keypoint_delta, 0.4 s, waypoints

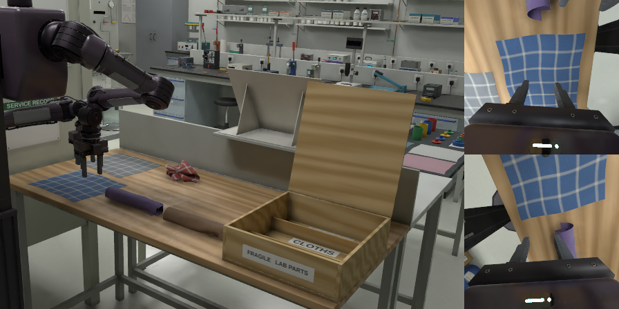R -486 584 1718, 0 100 0, 72 0 69, 50. L -549 582 1856, 0 100 -1, -73 0 -69, 53. Base. Camera 1544, 1 28 96, 100 -4 0

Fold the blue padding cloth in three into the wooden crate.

R484507507489500515511500485 L503507515494501520509500485 B500500500
